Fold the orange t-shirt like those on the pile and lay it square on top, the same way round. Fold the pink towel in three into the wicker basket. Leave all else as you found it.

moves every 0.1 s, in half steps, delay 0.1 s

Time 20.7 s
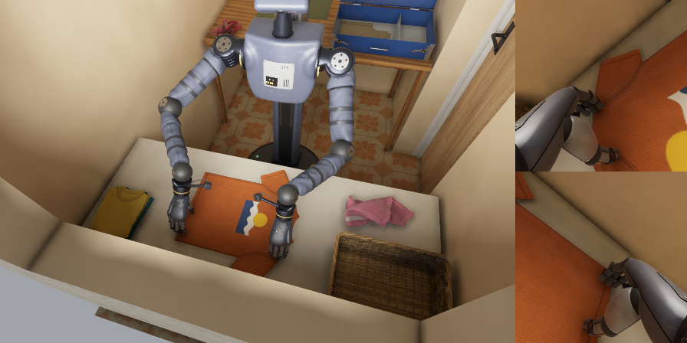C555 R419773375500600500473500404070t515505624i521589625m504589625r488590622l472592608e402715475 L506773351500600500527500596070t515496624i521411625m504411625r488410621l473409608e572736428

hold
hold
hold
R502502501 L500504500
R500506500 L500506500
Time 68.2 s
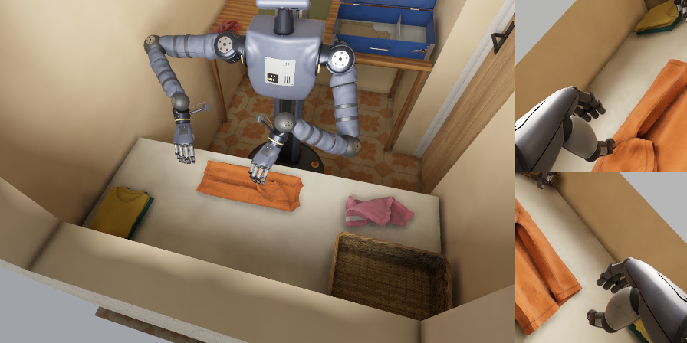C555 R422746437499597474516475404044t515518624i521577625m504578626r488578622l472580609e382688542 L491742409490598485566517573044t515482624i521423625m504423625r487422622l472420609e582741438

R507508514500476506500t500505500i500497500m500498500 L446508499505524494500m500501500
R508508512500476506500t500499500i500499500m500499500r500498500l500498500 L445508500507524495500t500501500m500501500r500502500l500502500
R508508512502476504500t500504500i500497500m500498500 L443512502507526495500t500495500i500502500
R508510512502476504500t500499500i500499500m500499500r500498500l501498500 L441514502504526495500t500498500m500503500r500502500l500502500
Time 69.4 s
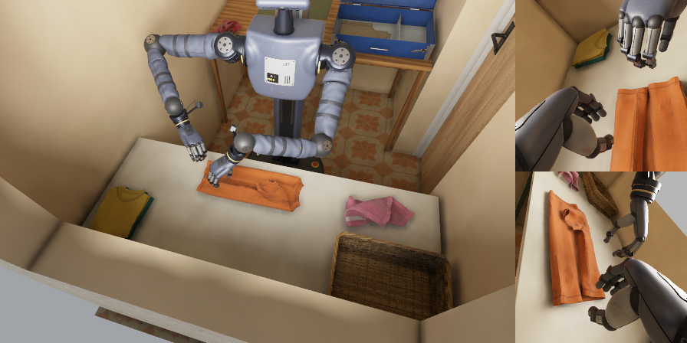C555 R428754444501597476565481427033t515523624i521571625m504573625r488572622l472574609e383687542 L453751412500600500597500525032t515476624i521429625m504428625r488427622l472426609e552730432

R515524505498480506500 L444526510500520497500e461454488
R516524506498480506500 L445528509500520497500t500501500e458452491
R517524504498482506500 L448530508500518497500e454456495
R514524502496482507500 L450532510500516497500e451460503
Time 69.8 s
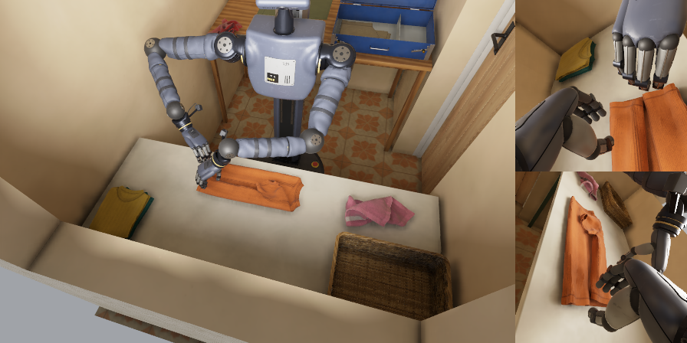C555 R431759445500597474577483438035t515522624i521572625m504572625r488572622l472574609e382690540 L441757414504600500600496509035t515478624i521428625m504428625r488427622l472426609e542720430

R514524502498484506500 L454532511501516498500e450466510
R514522502499486504500 L457528511501516498500e448472518
R514520502497486503500 L462524507500512497500e449476522
R513518500497488503500 L468522507500510497500e454480524
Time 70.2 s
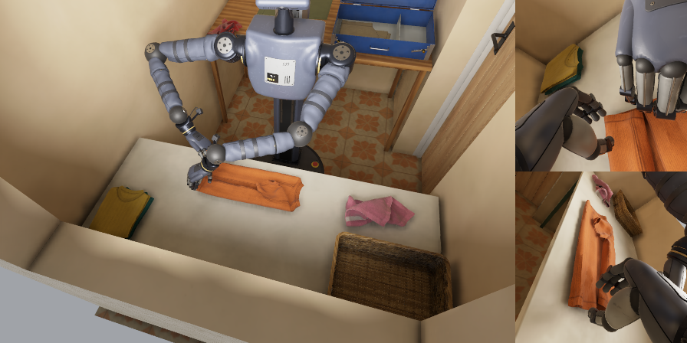C555 R434764445499596473584486448035t515522624i521572625m504572625r488572622l472574609e382694537 L431763416506600500600494497035t515478624i521428625m504428625r488427622l472426609e530713432

R506510500 L480512504500506500500e473488514
hold
hold
L503500500
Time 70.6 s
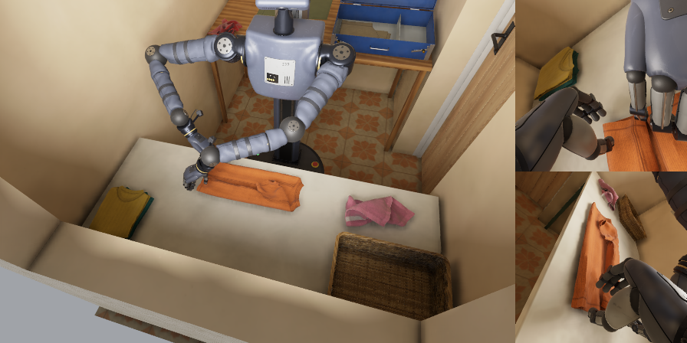C555 R435766445499596472586486451035t515522624i521572625m504572625r488572622l472574609e382696536 L428766417507600500600493493035t515478624i521428625m504428625r488427622l472426609e524710435

hold
R500500500
R500504500 L500504500
R502512501 L502510501
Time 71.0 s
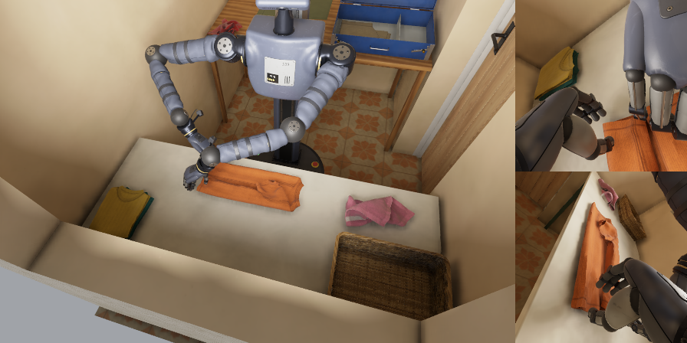C555 R435766445499596472586486451035t515522624i521572625m504572625r488572622l472574609e382696536 L428766417507600500600493494035t515478624i521428625m504428625r488427622l472426609e524710435

R502518501 L502518501e499500502
R500524500 L500524500e495498503
R500526500 L500524500e493504505
R500526500 L500526500e494508508
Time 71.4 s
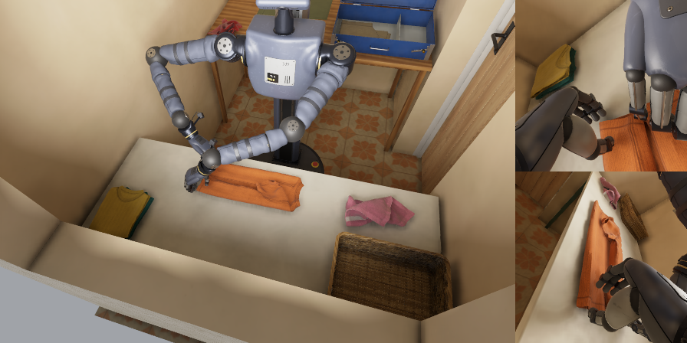C555 R435770445499596472586486451035t515522624i521572625m504572625r488572622l472574609e382697535 L428770417507600500600493494035t515478624i521428625m504428625r488427622l472426609e524710436

R502524501 L500524500e495510509
R502520501 L500520500
R500514500 L500514500
hold
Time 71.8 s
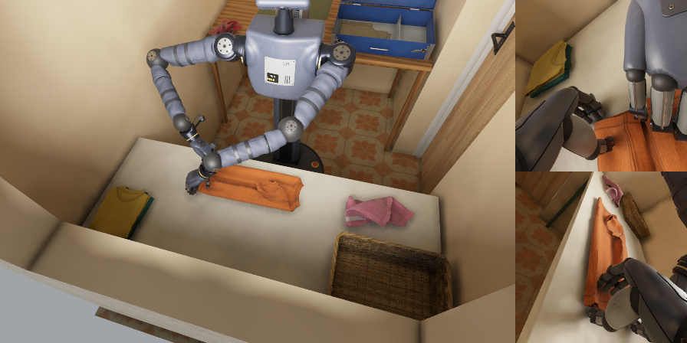C555 R435774445499596472586486451034t515522624i521572625m504572625r488572622l472574609e383699534 L428775417507600500600493494035t515478624i521428625m504428625r488427622l472426609e523712437

hold
R500510497500498500500t501499501 L501504498
hold
Rt501501500i500499500r500494500l500494500 Lt501496500i500501500m500501500r500506500l501506500
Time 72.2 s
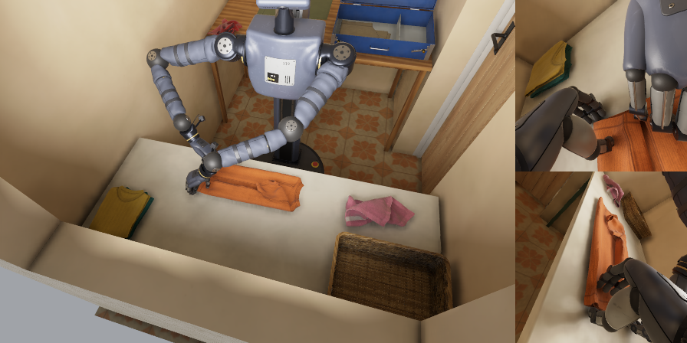C555 R435774445499596472587487452034t515522624i521572625m504572625r488572622l472574609e383699534 L428775417507600500600493494035t515478624i521428625m504428625r488427622l472426609e522712438

R500510497500500497500t501509498i500495499m500497499 Lt501487497i500506499m500503499
Rt502518496i500490498m500495499 L501504498t502477494i500512498m500506499
R503508497t503528492i499486497m500492498 Lt503468488i500517495m500509497r500503500l500502500
R504506498498500496500t504528490i499485496m500491498r500498500l500498500 L501502498i500514496m500509498r500503500l500502500
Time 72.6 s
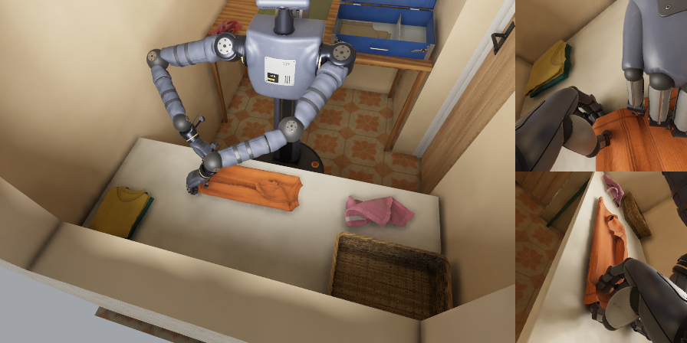C555 R435775445499596472586486452018t515533622i521565624m504568624r488566622l472568609e383699534 L428775417507600500600493494014t516463621i521436624m504432624r488433622l473431609e523712437

Ri500487496m500492498r500496500l500496500 Lt502486494m500507498r500504500l500504500
R500502500498498499500i500488497m500493499r500495500l500495500 L503500500i499509498m500505499r500504500l500504500
R500502500498498499500t501509497i500489497r500495500l500495500 Lt501491497r500504500l500505500
R502502501t501511495i499487496m500495499r500496500l500496500 L503502497t501489495i499511497m500505499r500503500l500504500
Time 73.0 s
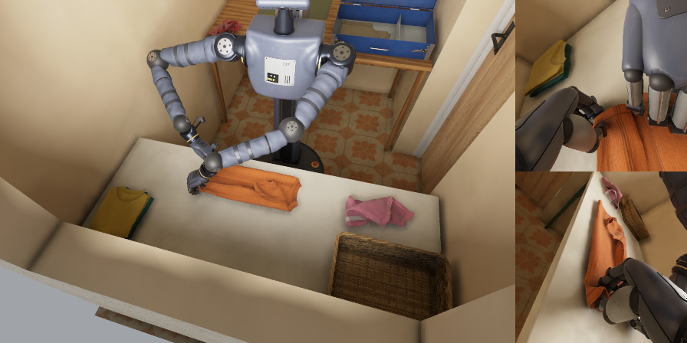C555 R436775444501595470586484452000t517546618i521561624m504560623r488562622l472564609e383700533 L429775417507600500600493494000t516454618i521440623m504439623r488438622l473435609e523713437

Rt501510496i500488496r500496500l500496500 L504502498t501490496i500510497r500503500l500503500
R503504500500500497500t501512495i500487496m500495499r500497500 Lt502486494i500513496m500506499r500503500l500503500
Rt501511496l500498500
Rt502515493i499485495m500495499r500498500l500498500 L503502500t502484493i499514495m501506498r500502499l500502500
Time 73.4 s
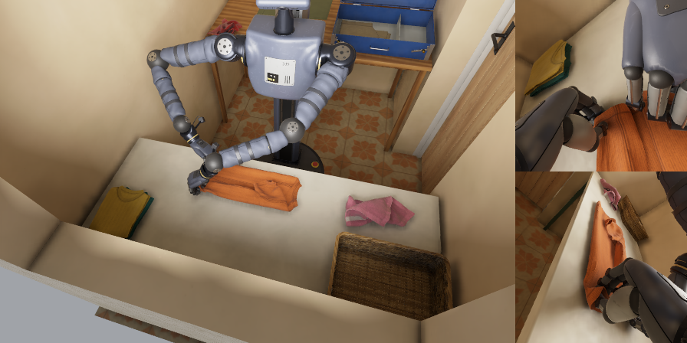C555 R436775444503595469586482453000t517546619i521560624m504558623r488558622l472560609e383700534 L429775417507600500600493494000t516453619i521440624m504441623r488441622l472440609e524713437

R502504501498498499500t502516492i499484494m501494498r500498500l500498500 Lt502483492i499515495m501507498r500502499l500502500
R503504500t502517492i499483494r500498500 Lr500502500
Rt502518491r500498500l500498500 Lt502482491i499517494m500507498r500502500l500502500
R501504498501500498500i498483494m500494498 L504504498m500508497r500502500l500502500
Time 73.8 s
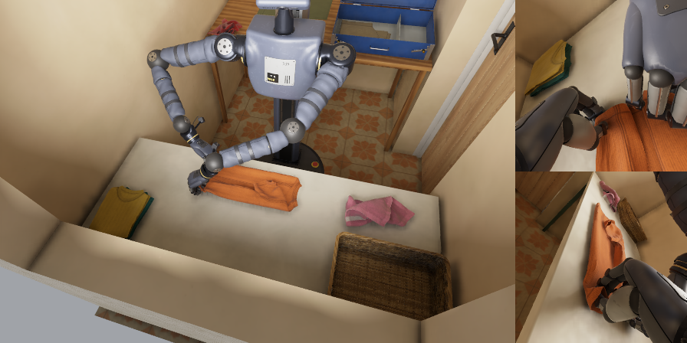C555 R436775444504595468586481453000t517546620i522559625m505556624r488556622l472558609e383700534 L429775417506600500600494494000t517453620i521440625m505442624r488444622l472442609e524713436

R503504500500500497500t502519490i498482493r500498500l500498500 Lt502481490i499518493r500502500
Rm500493497
Rt503520490 Lm500508497r500501500l500501500
Rr500499500
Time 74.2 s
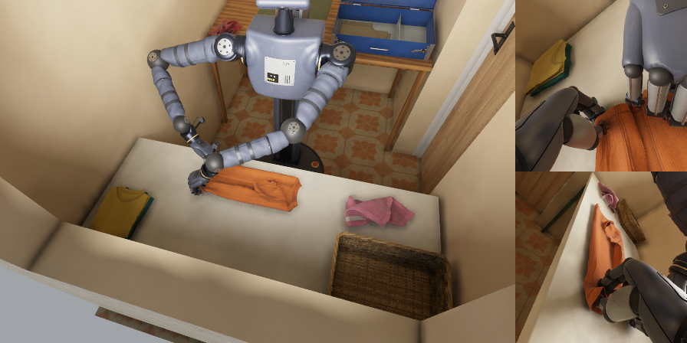C555 R437775444505595468586480453000t516546620i521559625m504555624r488553622l472555609e383700534 L430775416506600500600494494000t516453620i522441625m504443625r488446622l472444609e525713436

Ri499481493l501499500 Lt502480490r500501500
Li498518493l500501500
R501496498m500493497r500499500 L503498500
R501484498502500501500t503521489 L504484498t503480489m501509496r500501500
R503470497i500480492l500499500 L504470495499500502500t503479489i498519493l500501500
R506460500500500503500t502515494i500484494m501496499r500499500 L505460497500500503500e517480480
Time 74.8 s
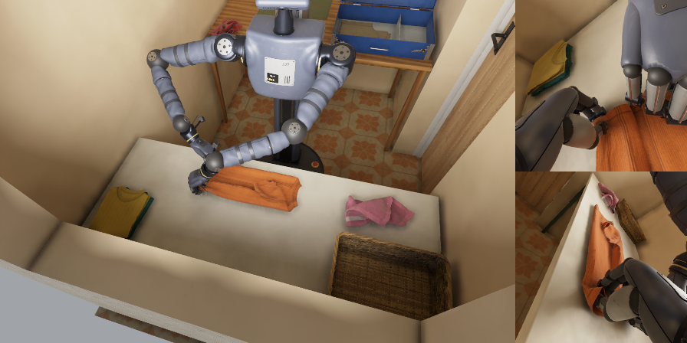C555 R437773444505595469586480453000t516546620i520559626m504554623r488552622l473554609e383700534 L430773416507600500600493494000t516453620i523441625m504443625r488447622l472445609e526713435

R510456501502500504500t500507498i499488496m501498500 L508454499500500503500i497518493r500501500e519470474
R513454498t499505499i497489497r500499500l500499500 L510452498500500503500e522468474
R514452496503502503500r500499500 L512452495502500504500i496518493m500509496l501501500e526474475
R517450496505502504500t500506498 L518452494502500504500i498518492
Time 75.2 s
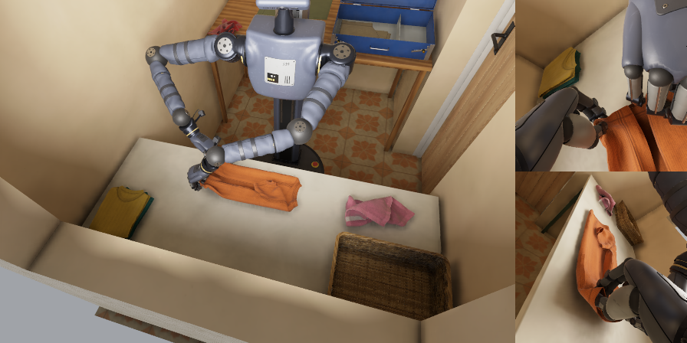C555 R439763444503595470586483453000t517546621i521559626m505554624r488552622l473553609e382697535 L432763416504600500600496494000t515452620i522442625m504443625r488448622l472446609e530707430

R521448494503502505500m500497499r500499500l500499500 L522448493500500506500
R528446492503502505500t500507497 L528446492500500506500t504478488i498519492m501509496r500501500
R535446490506502505500i499488496 L535446490500500506500e547470472
R540448490506502505500t500508497r500499500 L537448490502500507500e550468472
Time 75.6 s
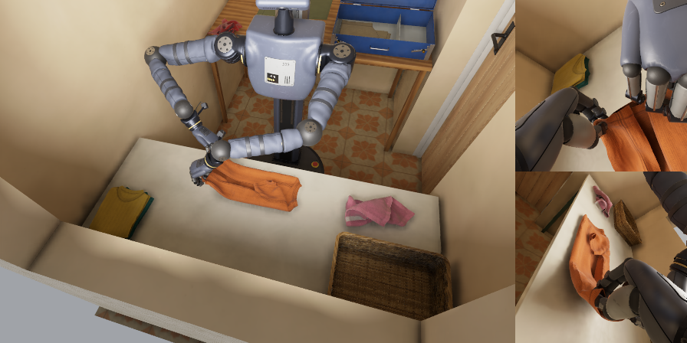C555 R444752443498596473586487451000t516545622i521558626m504554625r488551622l472552609e382696533 L437752414500600500600500494000t514453621i521442625m504444625r488448622l473447609e538703425

R544452488505502507500 L542452488500502506500e554480477
R546456489505500507500 L544458488500502506500e555492481
R546460486505500504500e505510441 L546462486502500507500e557490483
R546466486505502504500 L546466486502500507500e557492486
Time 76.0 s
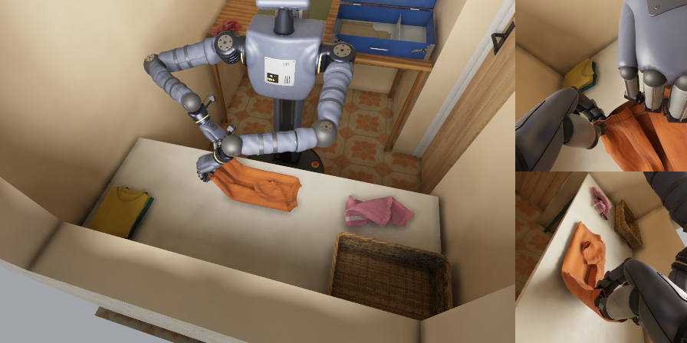C555 R453742440494597476586493450000t516545622i521558627m504553625r488550622l472552609e382698523 L446742411495600500600505493000t513453620i519442625m503443625r488449622l473447609e549698419

R547470488503502505500 L547470488501500508500
R549474489503502505500l500499500 L549472486501500508500
R550476487505500504500 L549476486500500506500
R549478486505500504500 L549480486500500506500
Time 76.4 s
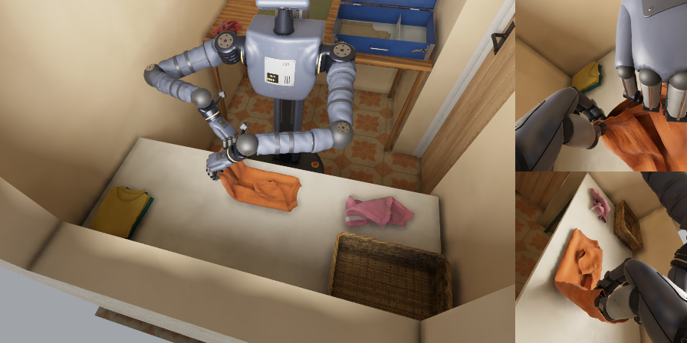C555 R463735437490597479586498448000t516545622i521558627m504553625r488550622l472552609e385701509 L456735408489599501599511493000t513453620i519442625m503443625r488449622l473447609e562697416

R547482488503502503500 L547484488500500506500
R543486489503502503500 L544486488500500506500
R540488490502500504500 L540488490500500506500
R535490490 L535492490502500504500
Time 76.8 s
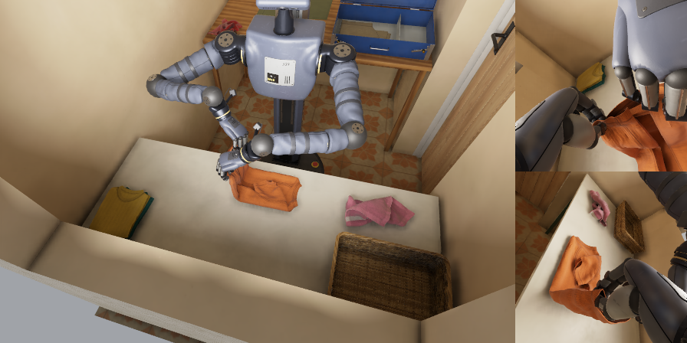C555 R473732435488598482585501448000t516545622i521558627m504553625r488550622l472551609e390702495 L466732406485599501599515493000t513453620i519442625m504443625r488449622l473447609e573698416

R526494494502500501500 L525494492
L513498498502500501500
L502500501
hold
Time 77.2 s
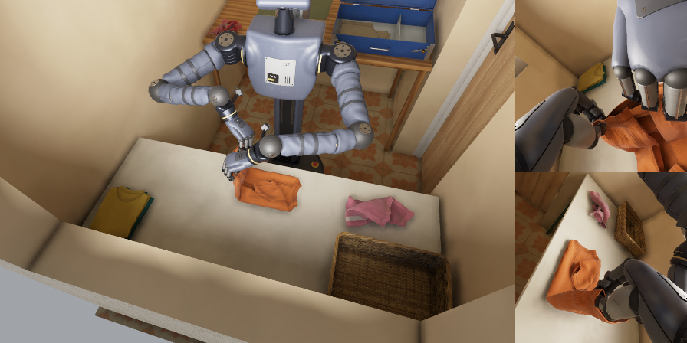C555 R477731433486598483585503448000t516545622i521558627m504553625r488550622l472551609e394703487 L470731404483598502598517494000t513453620i519442625m504443625r488449622l473447609e578699416

hold
hold
hold
hold
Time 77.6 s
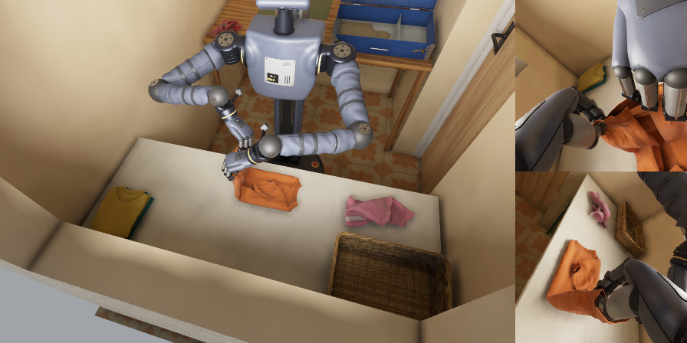C555 R477731433487598483585503448000t516545622i521558627m504553625r488550622l472551609e393703488 L470731404483598502598517494000t513453620i519442625m504443625r488449622l473447609e578699416

hold
R513502498502500501500 L511502496499500502500
R524502494 L525502492499500504500e529500503
R535504490500502503500 L535504490500500506500
R537506490502502504500 L539506491500500506500
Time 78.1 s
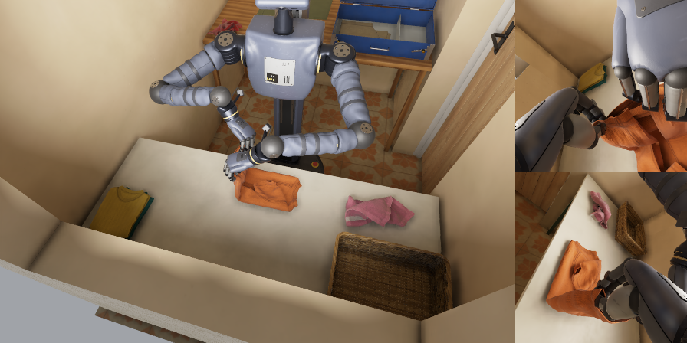C555 R479731433486598483585503448000t516545622i521558627m504553625r488550622l472551609e395703485 L472731404481598501598519494000t513453620i519442625m504443625r488449622l473447609e581699416

R539508488 L539508491500500506500
R542508488502500504500 L540508490500500506500
R543512489502502504500 L543512489500500506500
R546514489502502504500 L547514488500500506500
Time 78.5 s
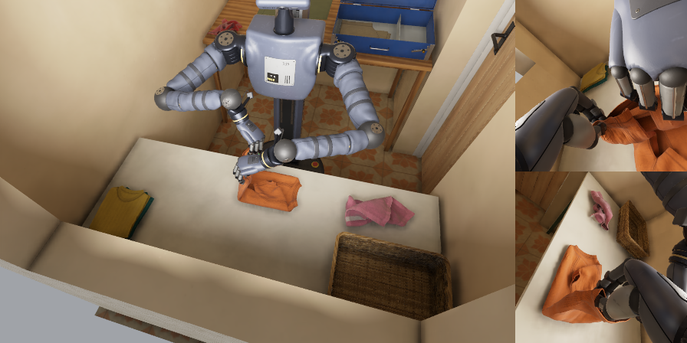C555 R487733430483597485585506447000t516545622i521558627m504553625r488550622l472551609e402704476 L480733401477597502597523494000t513453620i519442625m504443625r488449622l473447609e590702419

R547514488502500504500 L549516486501500508500
R547516488503500505500e543498458 L547518488501500508500
R547520488503502505500 L547520488501500508500
R547522488502502504500 L549522486501500508500
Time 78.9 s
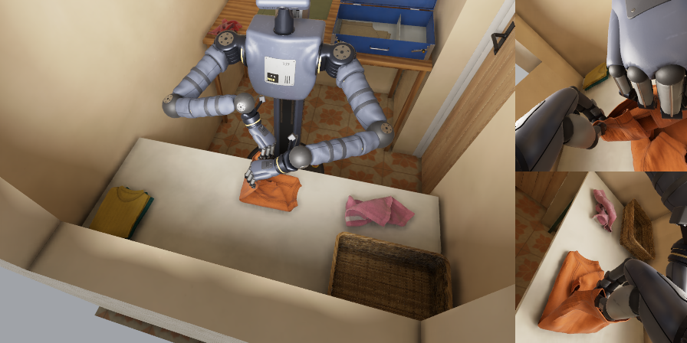C555 R497736428480597487584511447000t516545622i521558627m504553625r488550622l472551609e412705466 L490736399472596502596528494000t513453620i519442625m504443625r488449622l473447609e600706423

R547524488502502504500 L549526486501500508500e540516524
R547528488502502504500 L547530488501500508500e539516525
R546534486503500505500 L546534489501500508500
R544536488503500505500 L544536488501500508500
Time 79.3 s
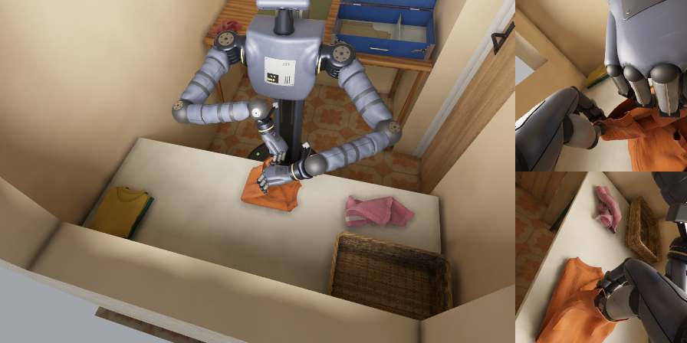C555 R508741425476596489583515446000t516545622i521558627m504553625r488550622l472551609e422707459 L501742396466594502594534494000t513453620i519442625m504443625r488449622l473447609e609710428

R542536488502502504500 L542538488502500510500
R537536490502502504500 L539536488501500511500
R535536490502500504500 L535536490501500508500
R532534493503500503500 L532536493499500507500
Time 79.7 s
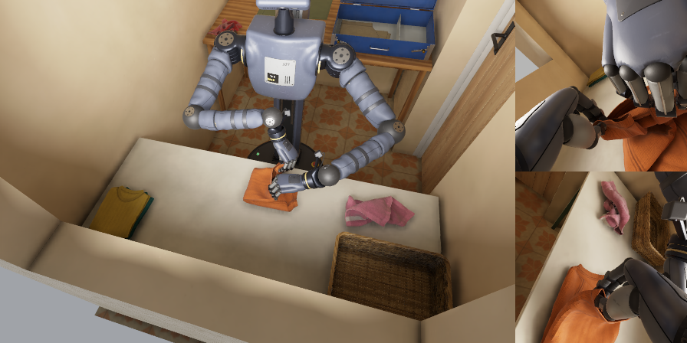C555 R516749422472596492582519445000t516545622i521558627m504553625r488550622l472551609e432710455 L510749393459591503591541494000t513453620i519442625m504443625r488449622l473447609e615716434

R529534493503502503500 L529536493499500507500
R526534494 L526536494500500506500
R524534494500500503500 L524534494500500506500
R518532494500500503500 L519530493500500506500
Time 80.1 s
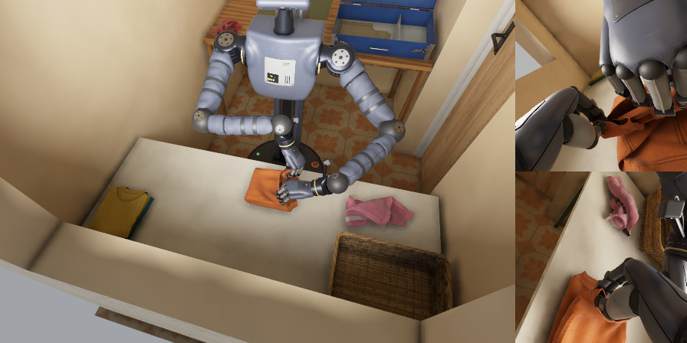C555 R523757421470595494581522445000t516545622i521558627m504553625r488550622l472551609e440713453 L516757392454589503589546494000t513453620i519442625m504443625r488449622l473447609e617721438

R517528496500500503500 L517528496500500506500e501512508
R514522496 L513524498e502508507
R507512498502500501500 L508516499500500503500e500506506
hold
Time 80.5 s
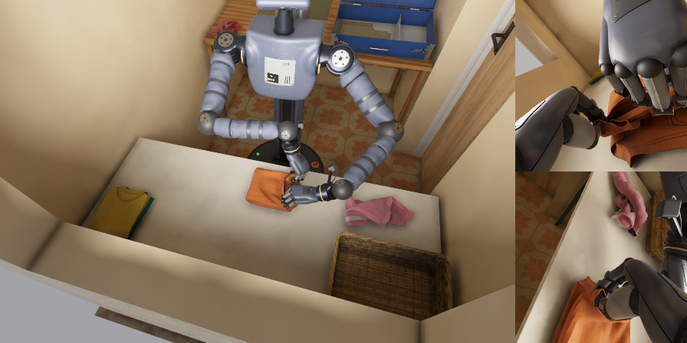C555 R527763419468594494580524445000t516545622i521558627m504553625r488550622l472551609e445716453 L520763390451587503587549494000t513453620i519442625m504443625r488449622l473447609e618724441

hold
hold
hold
R503504500 L501502498500500503500
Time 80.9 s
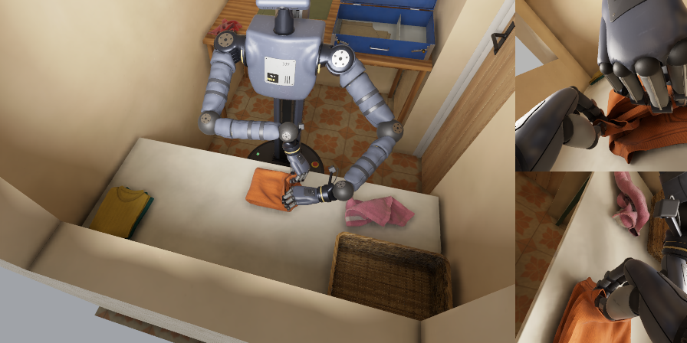C555 R527764419467594495580525446000t516545622i521558627m504553625r488550622l472551609e445716453 L520764391450586503586550494000t513453620i519442625m504443625r488449622l473447609e618724441

R506506500502502504500 L504506498500500506500
R508508499503502505500 L507510498501500508500
R510508498505502507500 L508510497501500511500
R510510498503502508500 L507512498501500511500
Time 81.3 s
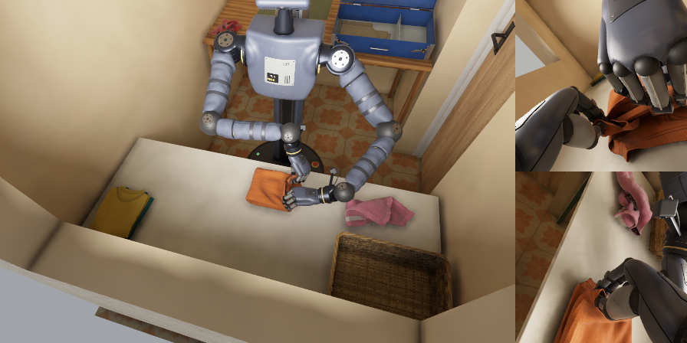C555 R528765419465594497579527445000t516545622i521558627m504553625r488550622l472551609e447716452 L521765390447584504584553495000t513453620i519442625m504443625r488449622l473447609e617726442

R510510498503502508500 L507510498499500510500
R508510499503502505500 L507510498499500510500
R506506500502500504500 L507508498501500508500
R503504500502500501500
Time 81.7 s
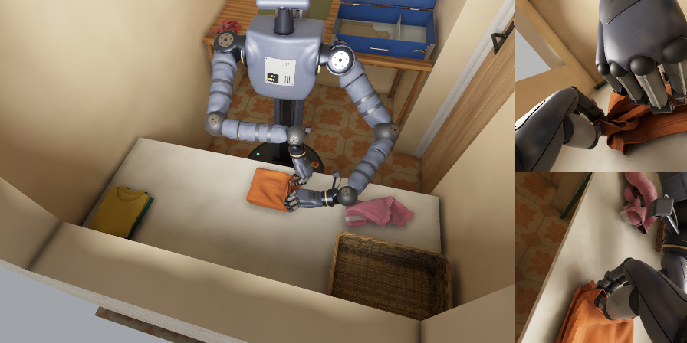C555 R530767419460592500577533445000t516545622i521558627m504553625r488550622l472551609e452715451 L522767390440580504580560495000t513453620i519442625m504443625r488449622l473447609e616730444

hold
hold
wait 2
R501500498t500507498i499489496l500501500 L500502500t506481490i501517493
R503502497t499500500i500494498m500501500r500504500l500505501 L503502500t504493497i502510496m501505497r500496500l499496500
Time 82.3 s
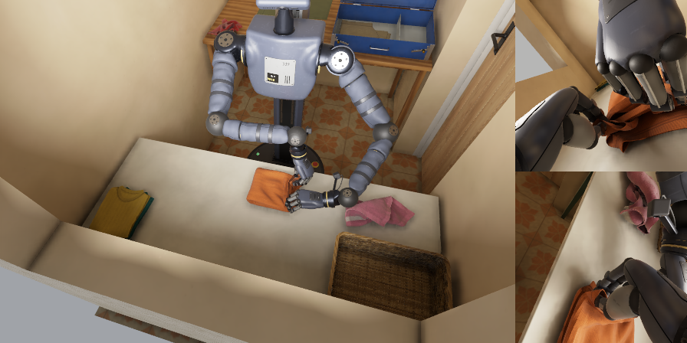C555 R530767419460592501576534445000t516545622i521558627m504553625r488550622l472551609e453716451 L522768390439579504579562495000t513453620i519442625m504443625r488449622l473447609e616731445

R504502498t499492502i500499499m500504501r500507500l500507500 L503502500t503507502i502502499m500500499r500493500l499493500
R504502498t499490502i500501499m500506501r500510500l500508500 L506502500t502514504i501497500m500497500r500492500l501494500
R504502498t500488501i500505499m500507500r500507499l500506500 L504504501t501517504i500495500m500495500r500492500l500494500
R504502498t500493501i500504500m500504500r500505500l500505500 L503504500l500495500
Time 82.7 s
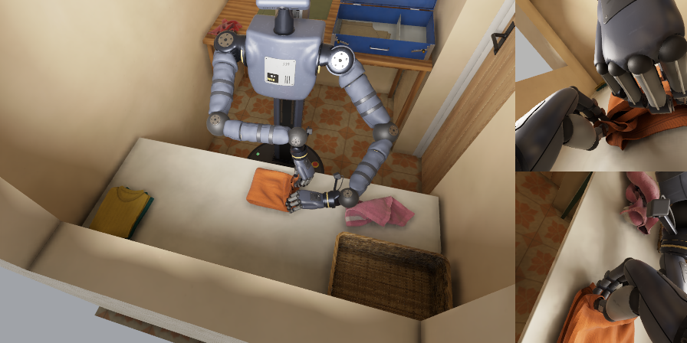C555 R531768418460592501576534445003t515539624i521557626m504557625r488556622l472558609e454716451 L523768389439579504579562495001t515459622i521443625m504442625r488443622l472441609e616731445

R503500497t500494500i500505500m500505500r500506500l500507500 L503502500i500495500m500495500r500495500l500494500
R503500497i500504500m500504500l500506500 L503502500r500496500l500495500
R503500497t500496500i500505500m500505500r500505500l500506500 L504502501t500503500i500496500m500496500r500496500l500495500
R504502498t500497500r500503500 L503502500i500497500r500496500l500496500
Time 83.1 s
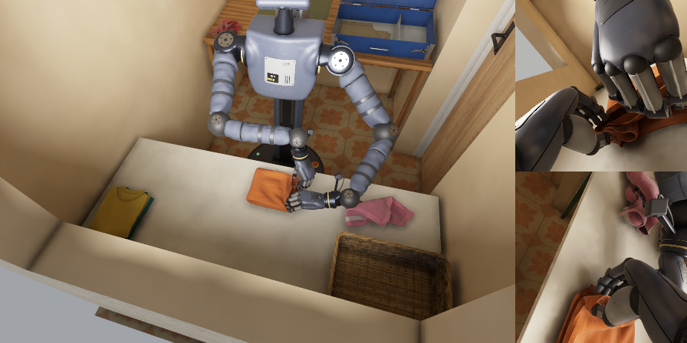C555 R531768418460592501576534445018t515530624i521563625m504563625r488564622l472566609e455716451 L524769389439579504579562495019t515471625i521436625m504436625r488436622l473434609e616731445

R504502498t500496500i500504500m500504500r500504500l500504500 L503502500t500504499i500496500m500496500r500496500l500496500
L503502500t500503500
R501500498 Lt500502500
Rr500501500
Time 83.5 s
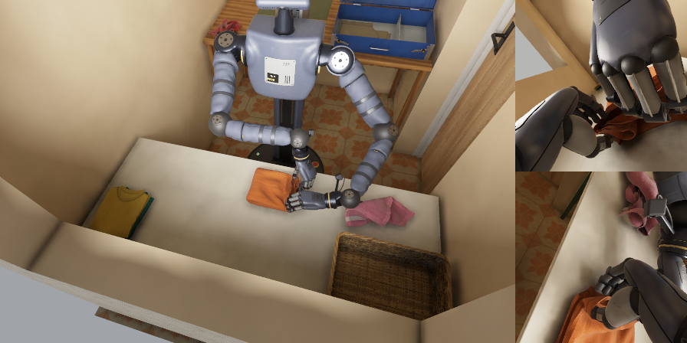C555 R532768417460592501576534445026t515526624i521568625m504568625r488568622l472570609e456716451 L524769389439579504579562495027t515474624i521432625m504432625r487432622l472430609e616731446

R500500500t500499500
hold
R502500501 L503500500
R507498501 L510500498
R513496500 L519498493
R518492500 L526496491
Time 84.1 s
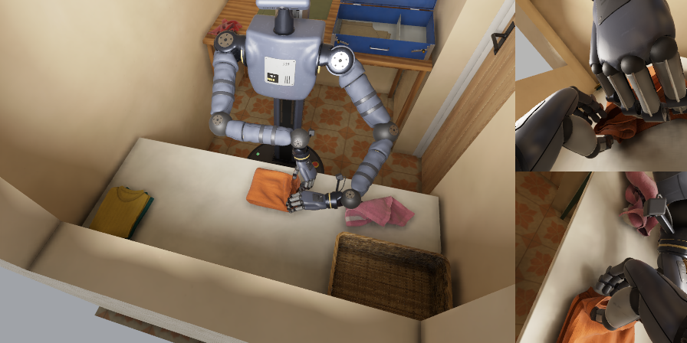C555 R533768417460592501576534445028t515525624i521568625m504568625r488569622l472571609e456716451 L525770389439579504579562495029t515475625i521432625m504431625r487431622l472429609e617731446

R520490498 L530494489r500499500l500499500
R518486497 L532490490500496497500
R518484497t500499500i500501500m500501500r500501500l500501500 L532486493500492494500t500501500i500499500m500499500r500499500l500499500e529478506
R520480496500500494500 L535482496501490493500
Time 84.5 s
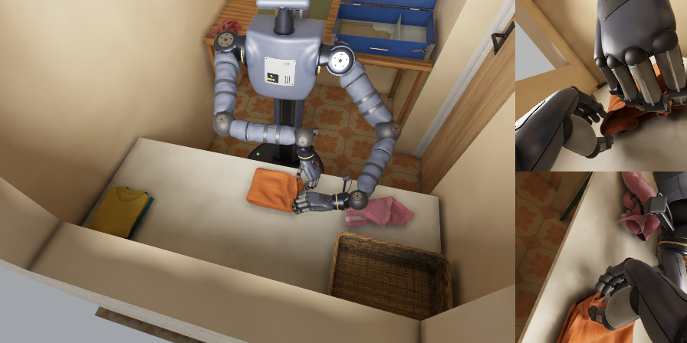C555 R537766417460592501576534445028t515525624i521568625m504568625r488569622l472571609e460715450 L532768387439579504579561496029t515475625i521432625m504431625r487430622l472429609e619729446

R521476494499498492500i500502500r500501500l500502500 L537476497501488493500t500502500i500498500m500498500r500499500l500499500
R515472495499498492500t500499500i500501500m500501500r500501500e504482493 L535472499499486492500
R510472495501498493500t500498500i500502500m500502500r500502500l500502500e495472490 L533472502501484490500i500498500r500498500l500498500
R503472497499498492500e487472491 L531472503502482491500m500499500
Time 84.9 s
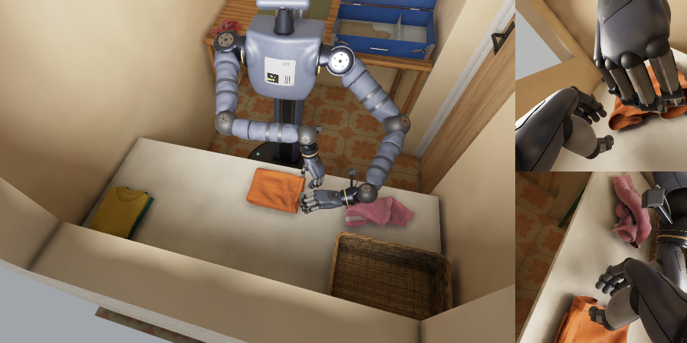C555 R541762415464593500578530446030t515524624i521570625m504570625r487570622l472572609e462712449 L540764386444583498583556503032t515477624i521430625m504430625r487429622l472428609e627723449

R498470499499498492500t500497500i500502500m500503500r500502500l500502500e480474493 L530472502503480490500t500502500m500499500l500498500
R496470499499496492500m500502500r500502500e478470492 L530470502503480490500i500499500m500499500r500499500
R493470499499496492500t500497500i500503500m500502500r500503500l500503500e475466492 L529468503502482491500i500499500m500498500r500499500l500498500
R490472499499496492500r500502500e473474495 L527468505502482491500r500499500
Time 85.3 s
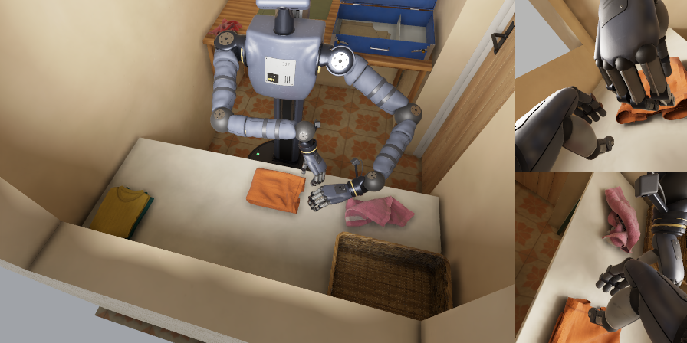C555 R542755415470595499581525448035t515522624i521572625m504572625r487572622l472574609e459706447 L547758386451587492585550516035t514478624i521428625m504429625r487428622l472426609e636714454

R490472499501496490500t500497500i500503500m500502500r500502500l500503500e472486499 L526468506503482490500t501502500i500498500r500498500
R487472500501498490500e473478498 L526470506503482490500i500499500m500499500
R484472500499498492500t501498500i500502500m500503500r500502500l500502500e471466497 L522468505502482491500i500498500m500499500l500499500
R482474500498496493500m500502500 L519470508502484491500t500501500
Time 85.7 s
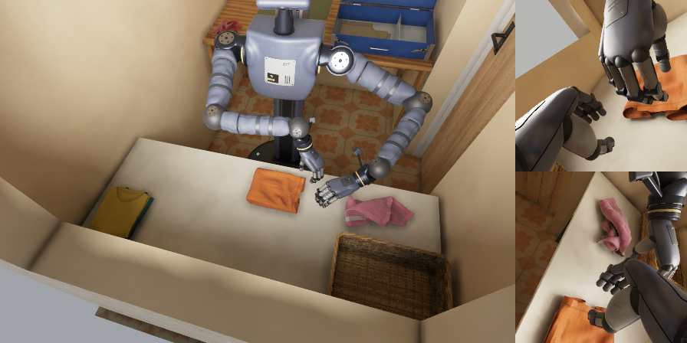C555 R540749415476597498584519450041t514519624i521575625m504574625r487575622l472577609e453701447 L553751387459590488585543529038t515480624i521427625m504427625r487426622l472425609e642705458

R482476500499496492500t500498500i500502500m500502500r500502500l500502500 L516470509502484491500t500501500m500499500r500499500l500498500
R480476502501498493500 L515472507501486493500
R479478503500498494500t500498500m500501500r500502500 L512474508502488494500t500501500i500499500m500499500r500499500
R482480503500498494500 L509478508502488494500
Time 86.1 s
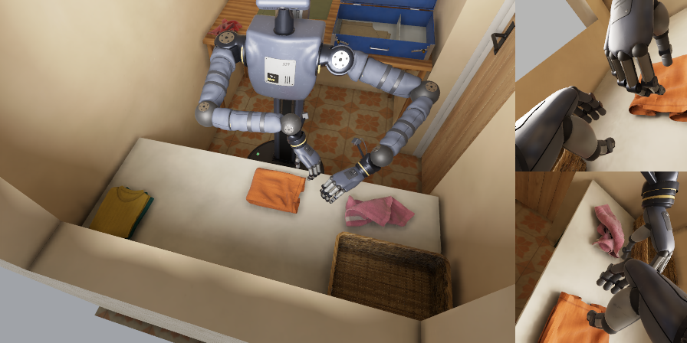C555 R536744415482598497586514451045t515517624i521577625m504577625r487577622l472579609e446698447 L557745388466593484584538540040t515481624i521426625m504426625r487425622l472423610e646696462

R483486501501498496500 L508480506501490496500
R489492501 L505488504
hold
hold
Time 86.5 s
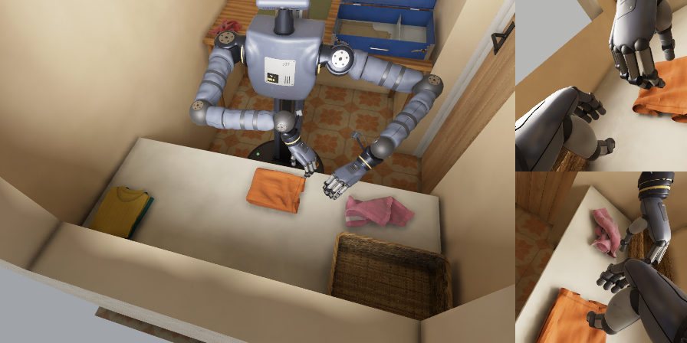C555 R533741415485599497587512452046t515516624i521577625m504577625r487578622l472580609e441697448 L559741389470594483582535546041t515481624i521425625m504425625r487425622l472423609e647693464

hold
R498512490501496498500t500498500i500502500m500502500r500502500l501503500 L510496501501498498500t500501500m500499500r500499500
R493526481504492498500t500496500i500504500m500504500r500504500l501504500 L520492501503496497500i500499500l500499500
R490538475507488498500t500496500i500505500m500505500r500504500l500504500 L530486502503496497500
